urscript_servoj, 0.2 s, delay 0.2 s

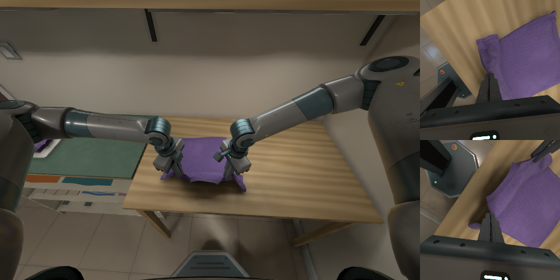R joints 96 26 -120 123 -103 58 -17, 467 -72 101, 2 11 -99, 90 43 6, 3. L joints 83 39 -103 125 73 -73 -24, 477 132 100, 3 -10 -99, 93 -36 7, 3. Torso joints 771. Base. Head 0 48. Camera 135 1 694, 67 0 -75, 0 -100 0
servoj([1.6806, 0.4540, -2.0983, 2.1462, -1.8038, 1.0139, -0.2916]) # right
rq_move(249) # right
servoj([1.4450, 0.6836, -1.8053, 2.1735, 1.2765, -1.2657, -0.4120]) # left
rq_move(250) # left
set_torso([0.771])
set_base([0.000, 0.000, 0.0000])
set_head([0.0016, 0.8369])

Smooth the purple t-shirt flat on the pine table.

servoj([1.8010, 0.4549, -2.0029, 2.0679, -1.5473, 1.0938, -0.3064]) # right
rq_move(245) # right
servoj([1.5823, 0.7004, -1.7304, 2.1157, 1.5079, -1.3405, -0.4195]) # left
rq_move(249) # left
set_head([0.0032, 0.8366])
